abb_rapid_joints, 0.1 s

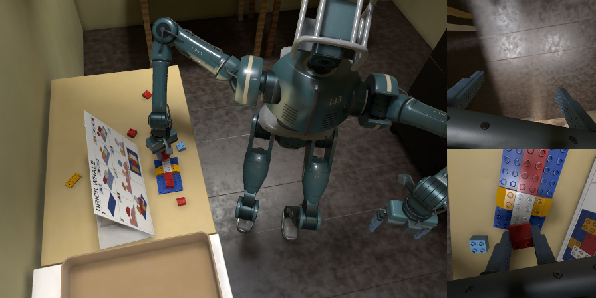R joints 50 119 -96 124 -98 45 -40, 159 -504 68, 0 0 -100, 74 -67 0, 31. L joints 120 46 -104 92 110 -97 44, 477 246 351, 0 0 -100, 0 100 0, 110. Torso joints 352. Base. Camera 979 -186 1292, -59 -6 -81, -16 99 4
T_ROB_R: MoveAbsJ [49.9,118.7,-96.1,123.6,-98.1,45.2,-40.4], vmax, fine, tool0;
T_ROB_R: g_MoveTo 30.6;
T_ROB_L: MoveAbsJ [119.7,46.2,-104.4,91.7,110.4,-96.9,44.1], vmax, fine, tool0;
T_ROB_L: g_MoveTo 110.0;
Set_torso [352.2];
Set_base [0.0,0.0,0.0];

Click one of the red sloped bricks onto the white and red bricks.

T_ROB_R: MoveAbsJ [52.4,114.1,-92.3,124.5,-99.8,51.0,-14.5], vmax, fine, tool0;
T_ROB_R: g_MoveTo 0.1;
T_ROB_L: MoveAbsJ [119.5,46.2,-104.5,91.8,110.3,-96.7,44.2], vmax, fine, tool0;
Set_torso [354.2];
Set_base [-0.1,0.0,0.0];
